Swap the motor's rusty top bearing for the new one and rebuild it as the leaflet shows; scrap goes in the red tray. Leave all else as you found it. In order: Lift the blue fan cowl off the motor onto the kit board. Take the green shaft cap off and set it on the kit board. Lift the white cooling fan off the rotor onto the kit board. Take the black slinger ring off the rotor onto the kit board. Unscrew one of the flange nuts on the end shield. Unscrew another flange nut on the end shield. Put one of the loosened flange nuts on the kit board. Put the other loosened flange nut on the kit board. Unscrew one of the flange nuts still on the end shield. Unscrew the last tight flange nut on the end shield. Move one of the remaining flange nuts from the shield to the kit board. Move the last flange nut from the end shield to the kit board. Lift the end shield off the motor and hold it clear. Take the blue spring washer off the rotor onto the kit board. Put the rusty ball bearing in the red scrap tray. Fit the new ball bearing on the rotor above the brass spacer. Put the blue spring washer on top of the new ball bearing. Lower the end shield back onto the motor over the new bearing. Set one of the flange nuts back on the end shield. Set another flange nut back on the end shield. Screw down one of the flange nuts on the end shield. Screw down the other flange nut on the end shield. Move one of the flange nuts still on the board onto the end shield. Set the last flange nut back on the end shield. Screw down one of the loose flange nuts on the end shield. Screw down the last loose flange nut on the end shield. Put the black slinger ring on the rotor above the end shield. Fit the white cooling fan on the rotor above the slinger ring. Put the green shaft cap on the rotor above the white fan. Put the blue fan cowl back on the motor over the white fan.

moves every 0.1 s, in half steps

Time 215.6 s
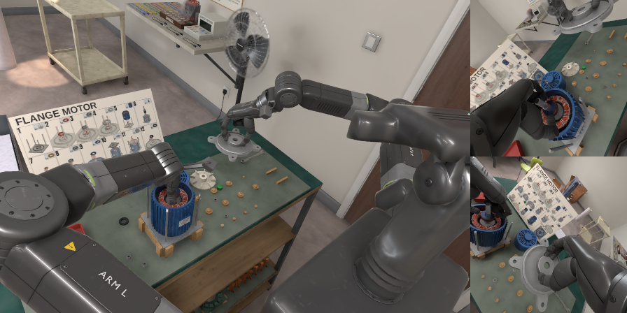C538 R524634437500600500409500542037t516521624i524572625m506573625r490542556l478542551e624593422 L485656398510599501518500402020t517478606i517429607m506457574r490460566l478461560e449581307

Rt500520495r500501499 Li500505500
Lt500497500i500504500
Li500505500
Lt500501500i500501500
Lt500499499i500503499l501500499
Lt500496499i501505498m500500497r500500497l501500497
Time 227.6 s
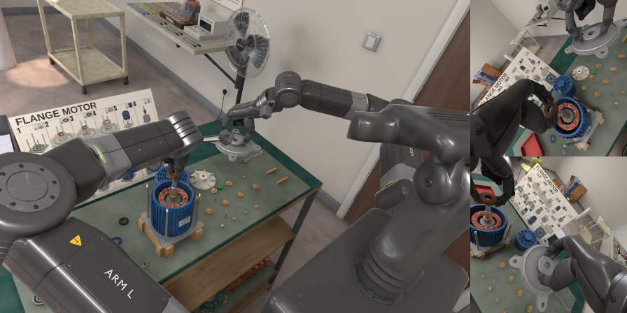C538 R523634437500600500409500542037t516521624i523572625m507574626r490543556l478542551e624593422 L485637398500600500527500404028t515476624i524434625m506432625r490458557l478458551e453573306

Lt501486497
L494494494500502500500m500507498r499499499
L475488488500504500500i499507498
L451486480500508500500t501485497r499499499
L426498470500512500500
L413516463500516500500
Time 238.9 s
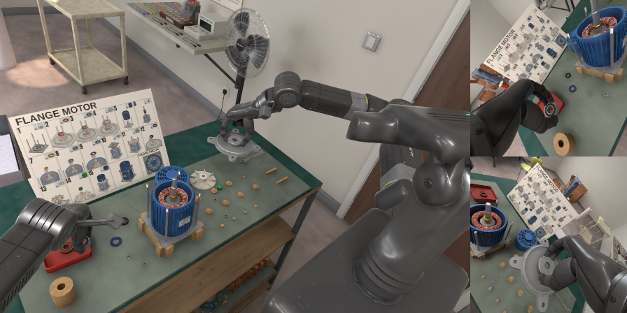C538 R523634437500600500409500542037t515521624i523572625m506573626r490543556l478542551e624593423 L441661360500600500521500402028t515476624i524434625m506433625r490458556l478458551e438600259

L575446562500498500500
L573448562e502464580
L575448562500496500500e506460581
L575446562e512458581
L573448562e517462584
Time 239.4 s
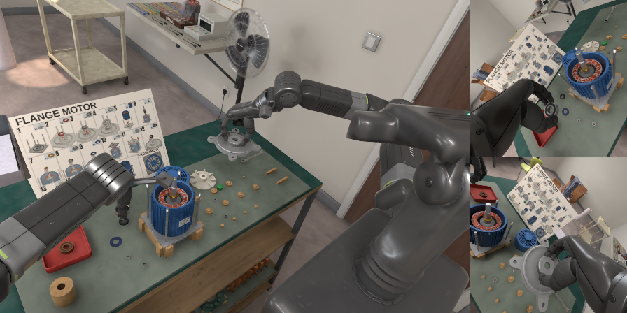C538 R523634437500600500409500542037t515521624i523572625m506573626r490543556l478542551e624593422 L460648377500600500524500403028t515476624i524434625m506433625r490458556l478458551e439590279

L573448562500498500500e522464582
L574448560e528464582
L572452560502498500500e534464581
L566464553502498500500
L559478547
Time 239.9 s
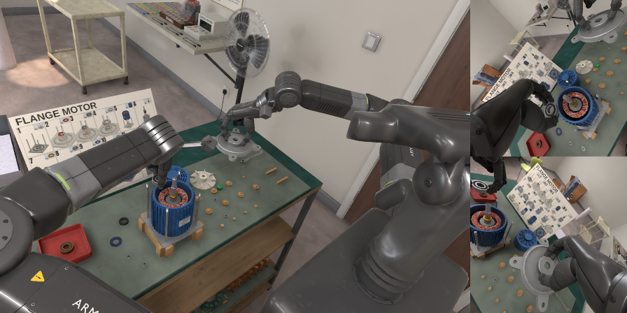C538 R524634437500600500409500542037t515521624i523572625m506573626r490543556l478542551e624593422 L478637393499600500525500403028t515476624i524434625m506433625r490458556l478458551e446581300

L544498534500498500500
L528512522
L513510509
L504504500
L500498496
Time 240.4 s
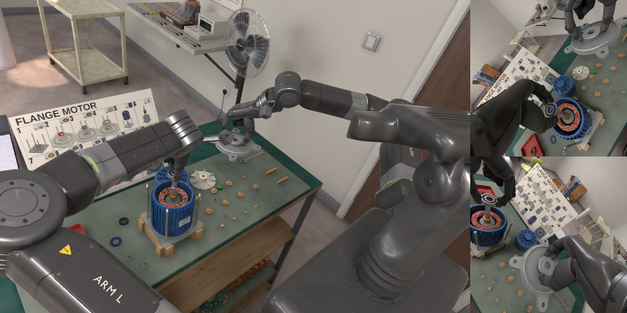C538 R523634437500600500409500542037t515521624i523572625m506573626r490543556l478542551e624593423 L485638399499600500526500404028t515476624i524434625m506433625r490458556l478458551e449581308

hold
hold
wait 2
L498498496
hold
hold
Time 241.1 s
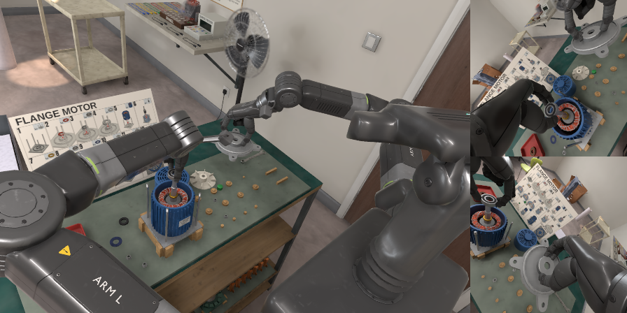C538 R524634437500600500409500542037t515521624i523572625m506573626r490543556l478542551e624593422 L485638399499600500526500403028t515476624i524434625m506433625r490458556l478458551e449581308

hold
L500498496
L500502494500498498500
L500508494
L500514496500500500500
L500512496
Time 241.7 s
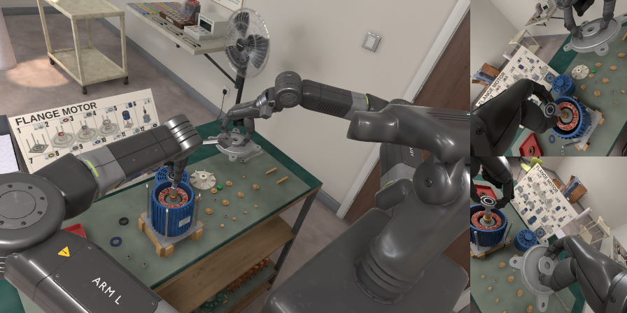C538 R524634437500600500409500542037t515521624i523572625m506573626r490543556l478542551e624593423 L485640398500600500527500404028t515476624i524434625m506433625r490458556l478458551e449582308

hold
hold
Lt500484496i500507498m499507498r500499500
hold
L500502498
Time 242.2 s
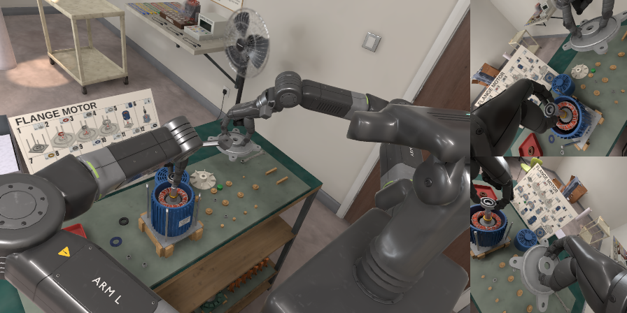C538 R524634437500600500409500542037t515521624i523572625m506573626r490543556l478542551e624593423 L485641398500600500527500404027t514476624i525435625m506432626r490457556l478458551e449583308

L500514498
L500526496e500506504
L498534496
L500534496
L500538496
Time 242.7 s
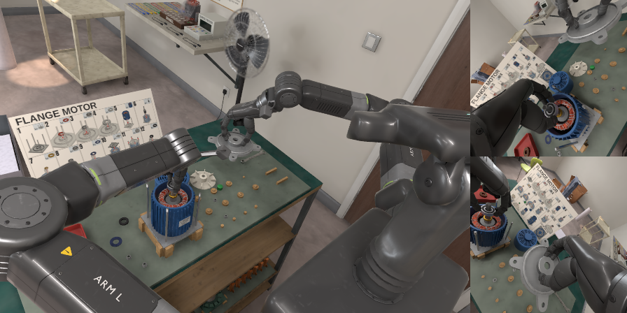C538 R524634437500600500409500542037t515521624i523572625m506573626r490543556l478542551e624593423 L485649398500600500526500404027t514476624i525435625m505432626r490457556l478458551e448585309

L500532496
L498526498
L498518498
Rt501520495m501490497 Lt502484496m500508497
L500502496
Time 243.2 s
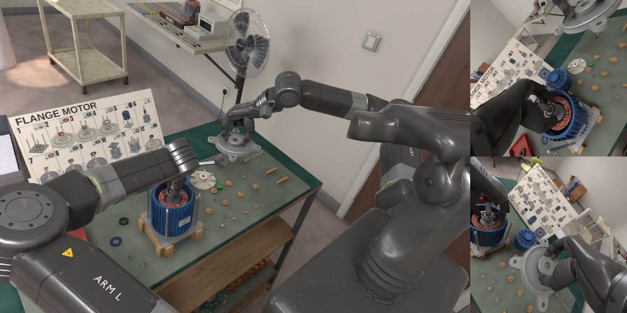C538 R524634437500600500409500542037t515521624i523572625m506573626r490543556l478542551e624593422 L485654398500600500526500404027t514476624i525435625m505432626r490457556l478458551e448589310

L500500496
hold
L498500498
hold
hold
L500500496
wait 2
Lt501492498i499503499m500504499
Lt501500500i500500501m500501500
L500498496t500501500i500499500m500499500
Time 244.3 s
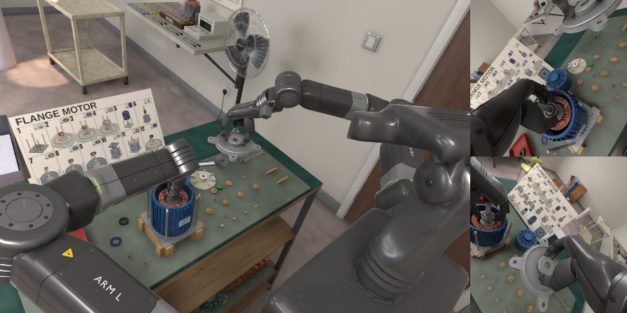C538 R524634437500600500409500542037t515521624i523572625m507574626r490543556l478542551e624593423 L485654398500600500527500404029t515477624i525434625m505432625r490457556l478458551e448589310

L500492496t500501500i500498500m500498500
L500476498t500502500m500498500
Rt502520495 L500456498t500502500i500497500m500497500
R500494496 L500436496t500505500i500493500m500494500r500501502l500501503e507464491
L500424496t500503500r500502506e509458489
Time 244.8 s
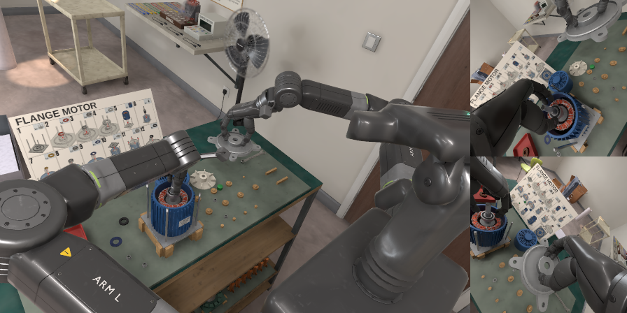C538 R523634437500600500409500542037t515521624i523572625m507573626r490543556l478542551e624593422 L485647398500600500527500404036t515480624i525430625m505428626r490457556l478458551e448585309

L500430498i499495500m501497500r500501505l501502506
L500446498r500501503l500501504
L498470496r500500502l500500503
Lr500500502l500500502
Lr500500503
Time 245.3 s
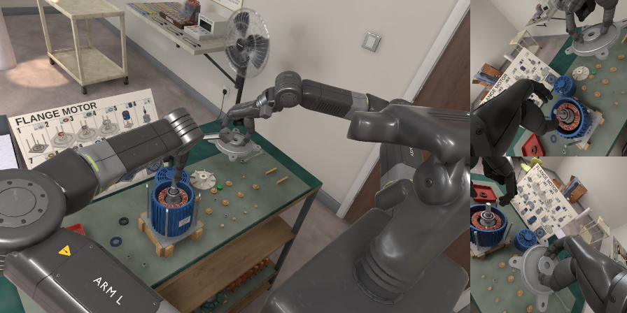C538 R524634437500600500409500542037t516521624i523572625m507573626r490543556l478542551e624593422 L485636398500600500527500404042t515482624i524425625m506425626r490459562l478460557e450580307

hold
Lr500500502l501500501
Lt500501500i500498500
Lt500507501i498491502m499510495
Lt500518501i496483501m499523480
Lt501523500i495476499m499529461
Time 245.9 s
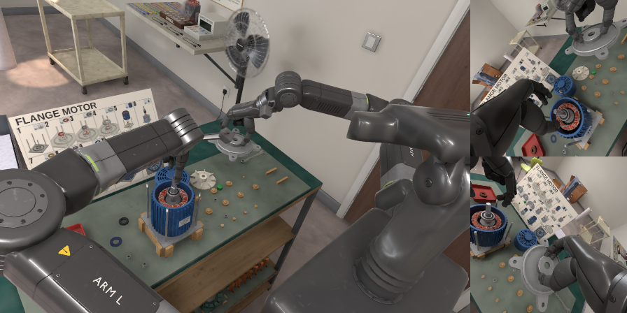C538 R524634437500600500409500542037t516521624i523572625m507573626r490543556l478542551e624593423 L485636398500600500527500404048t515489625i522416627m506436619r490459565l479460559e450580307

Lt500522498i494479497m500520456r500501501l500501501
Lt500515498i496487498m500507473
Li497495498m501502490
L500496498m501501496
hold
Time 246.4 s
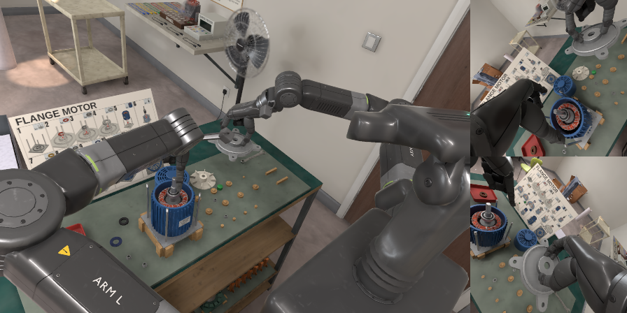C538 R524634437500600500409500542037t516521624i523572625m507573626r490543556l478542551e624593423 L485636398500600500527500404070t515512623i516398625m506457577r490460566l479461560e450580307

L496500496t500492501i499502500
L475510486t500486501i499507500
L450524476500502500500t500485500i499510500
L422538466t500487493e466530447
L407550461500504500500t500486485i500509491e463536435
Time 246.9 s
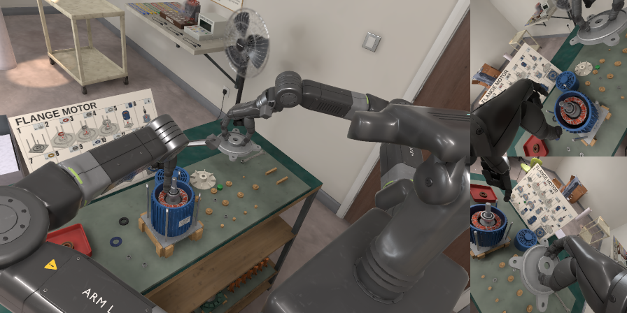C538 R524634437500600500409500542037t516521624i523572625m507573626r490543556l478542551e624593423 L476641395500600499526500403047t515495623i515409626m506457575r490460566l479461560e445584301

L409564459502504500500t501489484i501510484e467544439
L419578464502504500500t501491489i501510483e472550448
L436594471500504500500i501508490e479554464
L450604478500504500500t500495498i500498506e484558477
L459610483500504500500t500493498i500501504m500500498r500500498l500499498e489558489
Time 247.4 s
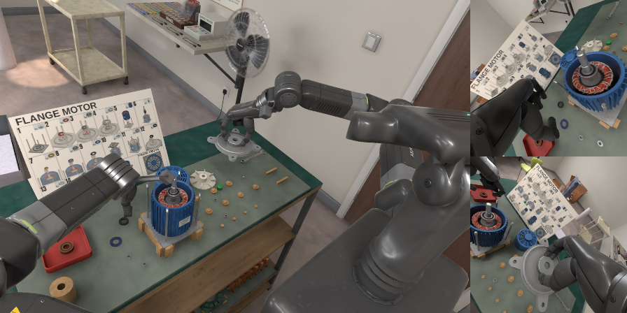C538 R523634437500600500409500542037t516521624i523572625m507573626r490543556l478542551e624593422 L457662387500600500522500402027t516482607i516423610m506457575r490460566l479461560e439597289

Re498498500 L465610483500504500500t500499499i500500498m500499500r500500499l501500500e492556493
L471604486500504500500t500498500i501506493m500500498r500500499l501500499e496552500
L475592486t500496499i501507494m500500497r500500497l501500497e498550500
L479570488502502500500t501494499i501507497l501500497e500538502
L485552491502502500500t500503501i500499500m500500502r500500502l500500501
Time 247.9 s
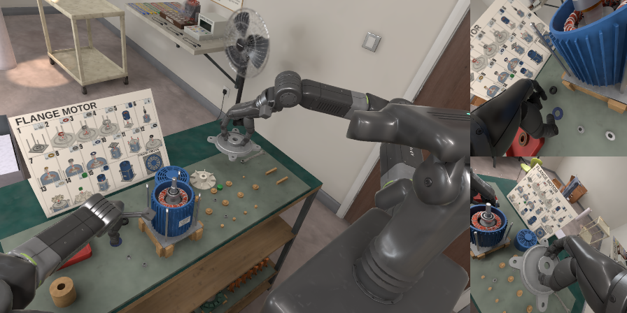C538 R523634437500600500409500542037t516521624i523572625m507573626r490543556l478542551e624592422 L449688384500600499519499402017t516475605i517429607m506457571r490460563l479461557e438610289

L492526495r500500502l500500502
Lr500500502l500500503
Lr500500501
Lt500501500l500500501
hold
Rt503520495
L500500498
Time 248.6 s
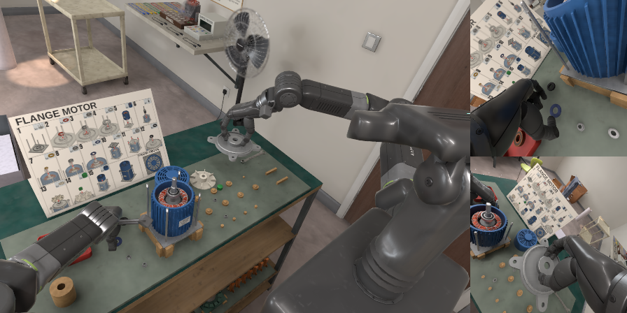C538 R523634437500600500409500542037t516521624i523572625m507573626r490543556l478542551e624592422 L448691384500600500518500402025t516480607i516426608m506457574r490460566l479461560e438611289

L500510498
L500520498
L500528498
L502530498
L502526496
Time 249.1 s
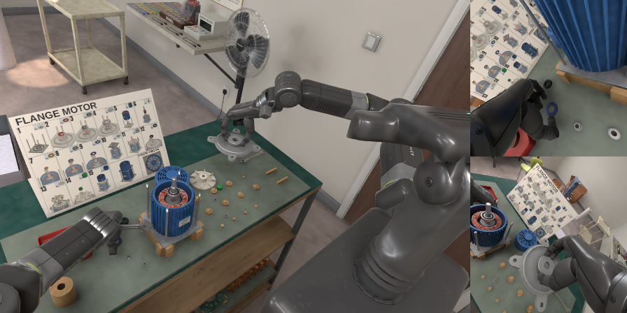C538 R523634437500600500409500542037t517521624i523572625m507573626r490543556l478542551e624592422 L448697384500600500518500402025t516480607i516425608m506457574r490460566l479461560e438615290

L500518498
Rt500520495m499490497
hold
hold
hold
Lt500498500i500502501
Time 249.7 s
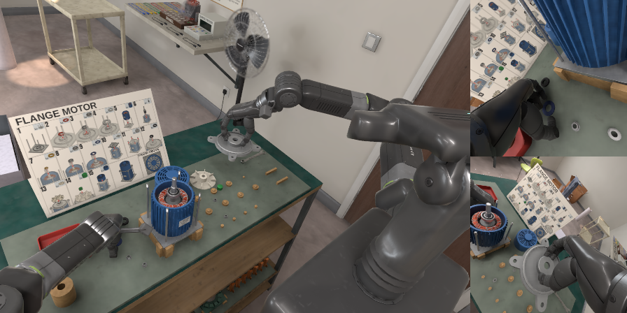C538 R523634437500600500409500542037t516521624i523572625m506573626r490543556l478542551e624592422 L448700384500600500518500402025t516481607i517426607m506457574r490460566l479461560e438617290

Lt501496500i501505501
hold
Li501505500
Lt500497500i500505500
Li500505500
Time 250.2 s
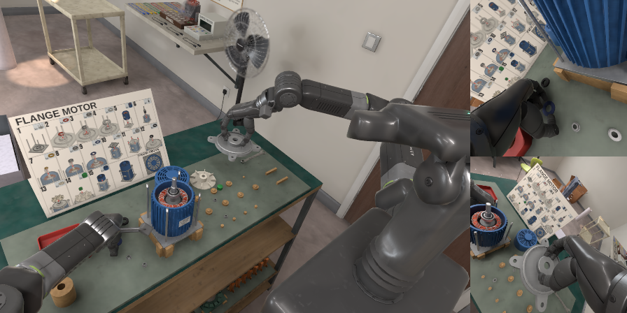C538 R523634437500600500409500542037t516521624i523572625m506573626r490543556l478542551e624592422 L448699384500600500518500402018t517476607i517431608m506457574r490460566l479461560e438616290

Lt500497500i500505500
Lt500501499i500501499
Lt500498498i500503498m500500499r500499499l500500499
Lt500496498i501505498m500500497r500500497l501500497
Lt501495498i501506498
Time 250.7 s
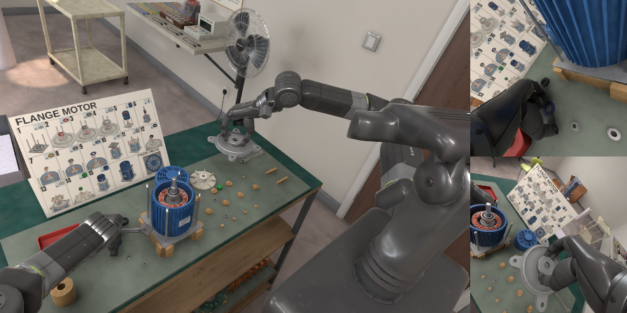C538 R523634437500600500409500542037t516521624i523572625m506573626r490543556l478542551e624592422 L448700384500600500518500402016t517476606i517432607m506456572r490460564l479461558e438617290

Lm500500497r500500497
Rt499520495 L500498498m500500497r500500497l501500497
Lm500500497
Lt499496498m500500497r500500497
Lm500500497r500500497l500500498
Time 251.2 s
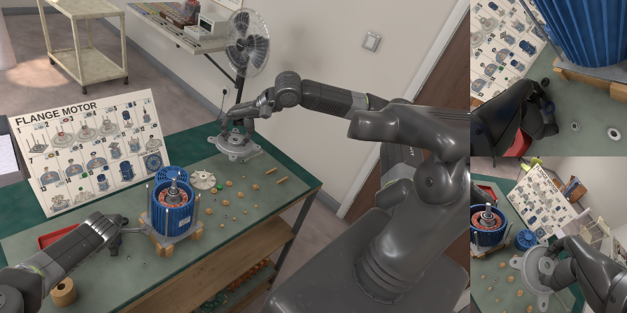C538 R523634437500600500409500542037t515521624i523572625m506574626r490543556l478542551e624592422 L448700384500600500518500402016t518475606i517432607m506456568r490460560l480461554e438616290

hold
Lm500500497r500499498l500499498
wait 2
L500496498m500499498r499499499l500499499
L500490498
Rt502520495 L500480498
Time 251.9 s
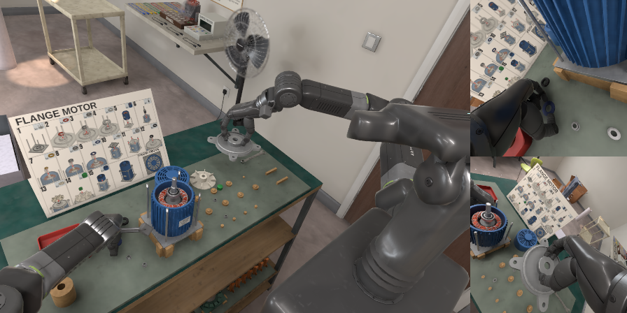C538 R523634437500600500409500542037t514521624i523572625m506574626r490543556l478542551e624592422 L448699384500600500518500402017t517475606i517432608m506456563r490459557l479459552e438616290

L500470498t500498499i501505499r500499499l500499499
L500466498t500500499i501503499m500500501l500499500
L502478498m500500502r500499501l500500501
L502490498i500503499m500500503r500500502l500501502
Lr500500502
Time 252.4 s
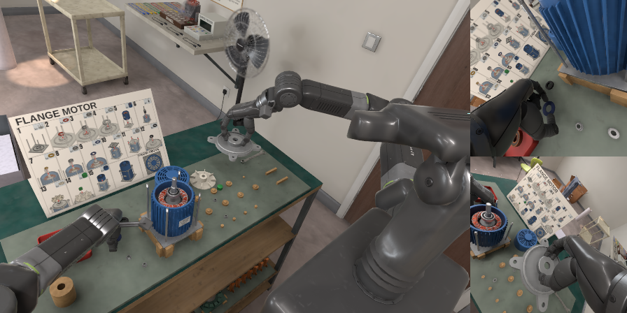C538 R523634437500600500409500542037t515521624i523572625m506574626r490543556l478542551e624592422 L448694383500600500518500402017t517476606i518433608m506455565r490458558l478459552e438613289

Lt500498499i500504499
hold
L502492498
L504484500e500486504
L508472501
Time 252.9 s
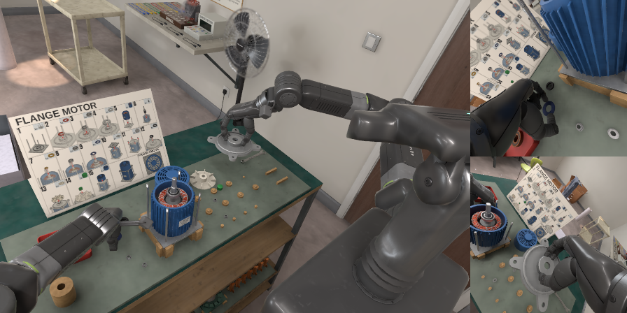C538 R523634437500600500409500542037t515521624i523572625m506574626r490543556l478542551e624592422 L448692384500600500518500402017t517476606i517432608m506455566r490458559l478459553e438612289

L512462503
L514448503500500498500
L516438503
L520428504500500496500
Re498498500 L522420506e502458500
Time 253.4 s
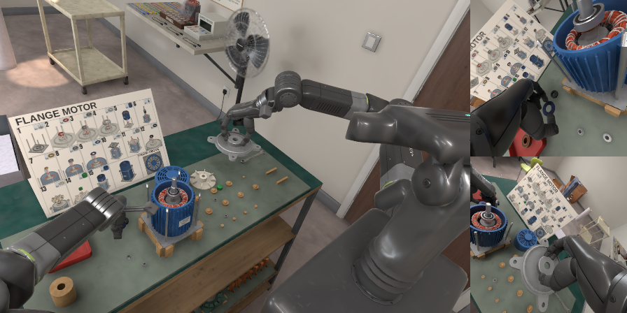C538 R523634437500600500409500542037t515521624i523572625m506574626r490543556l478542551e624593422 L452679385502600500518500402017t517476606i517432608m506455566r490458559l478459553e438606288

L521418508500500496500e504458502
L523418508e504460500
L525418508500500496500e506462504
L527418508e507464509
L531422510500502496500e509462511
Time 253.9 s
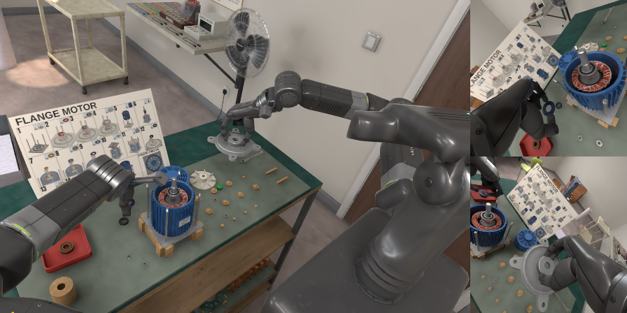C538 R523634437500600500409500542037t515521624i523572625m506574626r490543556l478542551e624592422 L458658388504600501518500402017t517476606i517432608m506455566r490458559l478459553e439595288

L539426513
L547432516500500496500
L557440519
L560450523500500496500
L566456525
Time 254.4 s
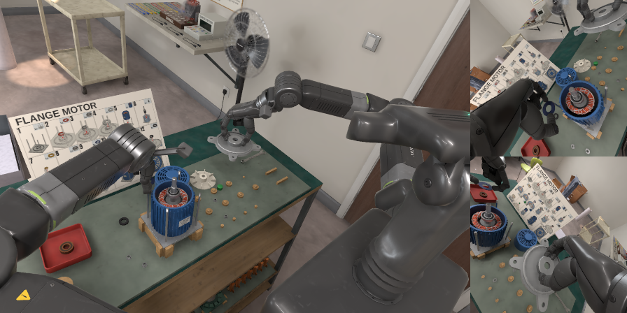C538 R523634437500600500409500542037t515521624i523572625m506574626r490543556l478542551e624592422 L469644392507600501518500402017t517476606i517432608m506455566r490458559l478459553e442587295

L562476523502500496500
L557496519e517488537
L543512513500500496500e514496531
L529516508
L516514503
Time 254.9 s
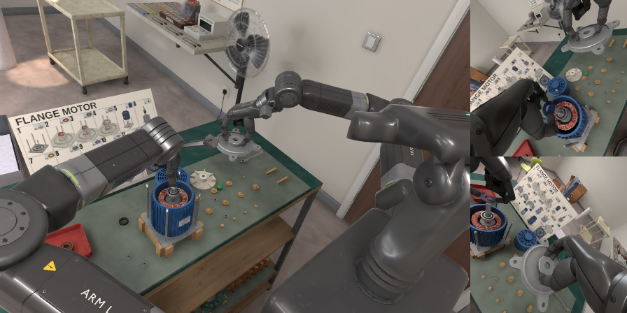C538 R524634437500600500409500542037t515521624i523572625m506574626r490543556l478542551e624592422 L484642398510599501518499402017t517476606i517432608m506455566r490458559l478459553e446585303

L506506498502500500500
hold
hold
hold
hold
Rt503520495 L500502496
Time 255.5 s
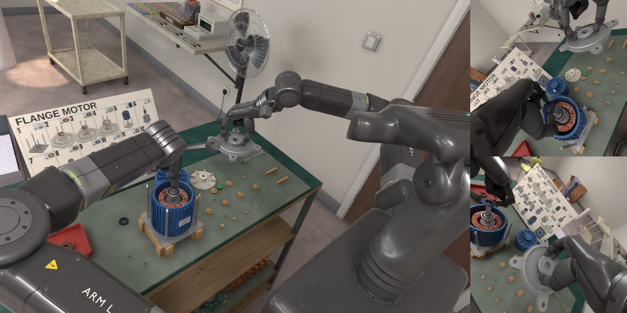C538 R523634437500600500409500542037t515521624i523572625m506574626r490543556l478542551e624592422 L485643398510599502518500402017t517476606i517432608m506455566r490458559l478459553e446585304

L500508496
L498512496
hold
L500502496
hold
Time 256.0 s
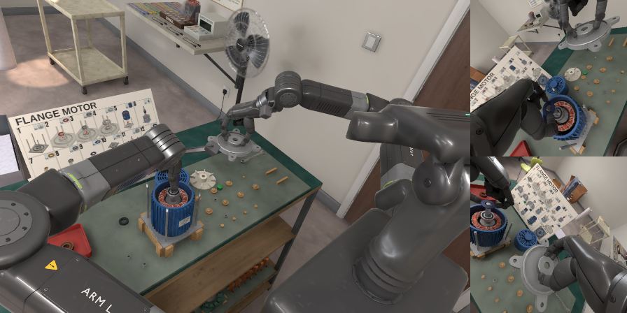C538 R523634437500600500409500542037t516521624i523572625m506573626r490543556l478542551e624592422 L485645398510599502518500402017t517476606i517432608m506455566r490458559l478459553e446587304

hold
hold
L498512498
Rt500520495 L498528498
L498542496
L500542496
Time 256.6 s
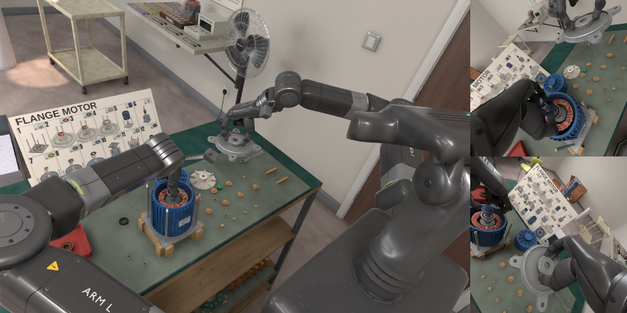C538 R523634437500600500409500542037t516521624i523572625m506573626r490543556l478542551e624592422 L485652398510599502518500402017t517476606i517432608m506455566r490458559l478459553e445589305

L500536496
L500526496e500508504
L500512496t499498500i501504498m500501501r500500501l501500501
hold
hold
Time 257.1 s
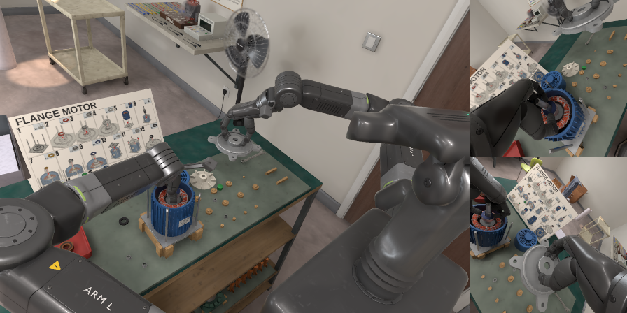C538 R524634437500600500409500542037t516521624i523572625m506573626r490543556l478542551e624592422 L485656398510599502518500402016t517475607i518433608m506456567r490458559l479459554e445592305

L500500498i501505498
Lm500500499r500500499l500500499
Lt500499499i500502499
L500498496t500500501i499500500m500500501r500500501l500500501
R493496489 L500496496t500501500i500499500m500500501r500500501l500500501
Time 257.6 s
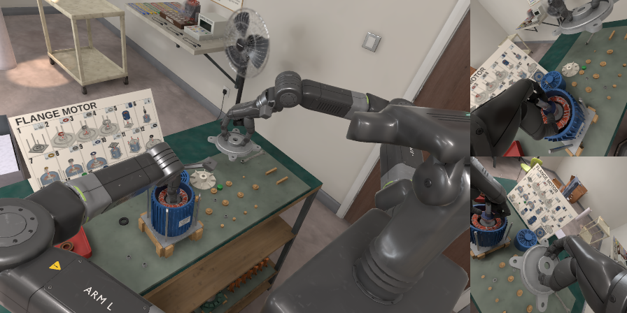C538 R523634437500600500409500542037t516521624i523572625m506573626r490543556l478542551e624592422 L485656398510599502518500402016t517475607i517433608m506456567r490458559l478459554e445592306

R480494476 Lt500502500i500498500
R463492459 L500482498t500503500i500497500
R446490444 L498458498t500504500i500497500
R437490431 L491432489506500502500t499504500i499495500m500500502r500500502l500500501
R434490427e430474502 L478416474511500507500m500499504r500502503l500500502
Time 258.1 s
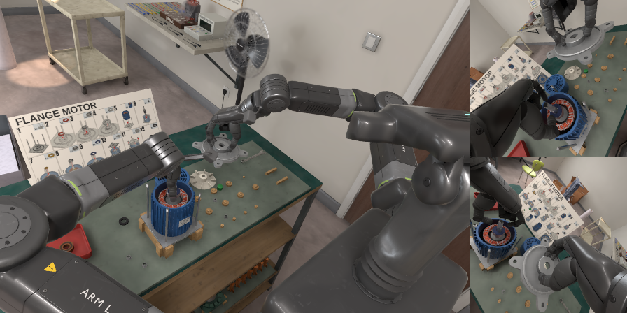C538 R512633425500600500409500542037t516521624i523572625m506573626r490543556l478542551e614590424 L483647397509600504518503402023t517480607i517428608m506456568r490458561l478459555e445589303

R430488424e424470498 L459418455517500509500i499497500m500500506r500501504
R428488424e416470493 L437438437519498510500r500501503l500500502
R428490424 L420460423519498510500
R430492426 L412470419521498510500m500500501r500500502l500500502e478518372
R437498433 L416476421521500510500m500500501e488526375
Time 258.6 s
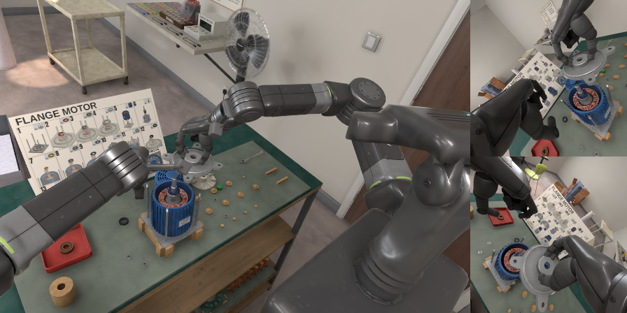C538 R493631406500600500409500542037t516521624i523572625m506573626r490543556l478542551e593583422 L465634381500598522518522404025t516481607i516426608m506456574r490460565l478459558e439587277

R446502442 L422478424519500510500e496532375
R459508455 L433480435517500509500l501501501e504532396
R474514468 L448482450513498507500
R487514483 L468488469508500505500
Ll500501501
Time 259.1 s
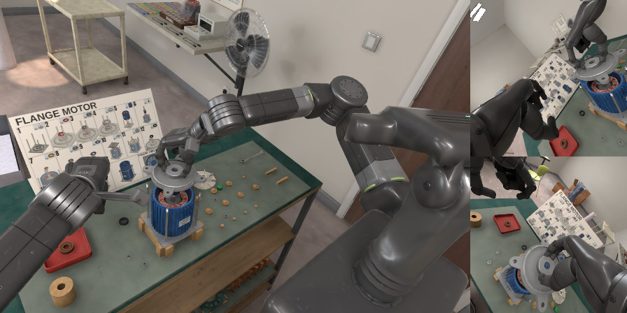C538 R484635397500600500409500542037t516521624i523572625m506573626r490543556l478542551e580582419 L450630368494594534517534408025t516481607i516426608m506456574r490460566l479460559e440594253

hold
L504498500
hold
hold
hold
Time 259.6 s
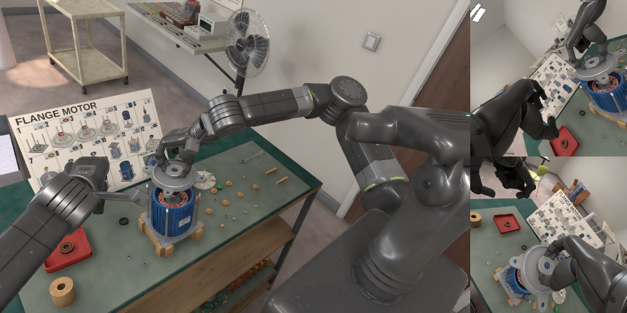C538 R485635397500600500409500542037t516521624i523572625m506573626r490543556l478542551e580582419 L450630368494594534516534407025t516481607i516426608m506456574r490460566l478461560e440594252

L504498500
R506496500 L506498502
hold
hold
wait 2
R502498500
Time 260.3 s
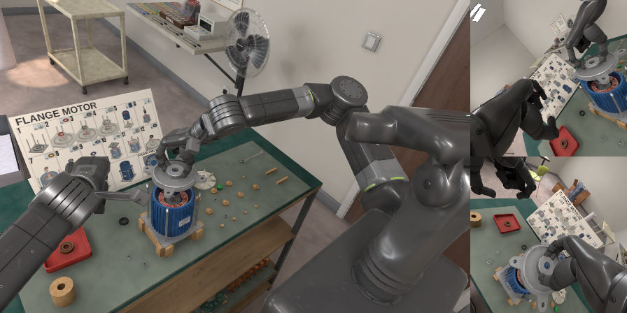C538 R485635397500600500409500542037t516521624i523572625m506573626r490543556l478542551e580582419 L451630369494594534517534407025t516481607i516426608m506456574r490460566l478461560e440594253

R504500500500498500500
R504504500
R504506500500498500500
R504508500
R504508500
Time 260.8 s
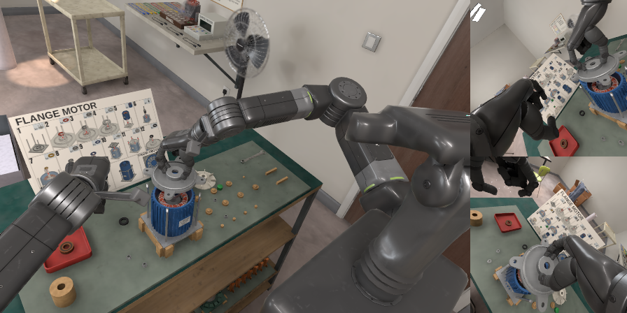C538 R485637398500600500409500541037t516521624i523572625m506573626r490543556l478542551e580584419 L451630369494594534517534407025t516481607i516426608m506456574r490460566l478461560e440594253

R504508500
R502508500
R502508500
R504508498
R504508498
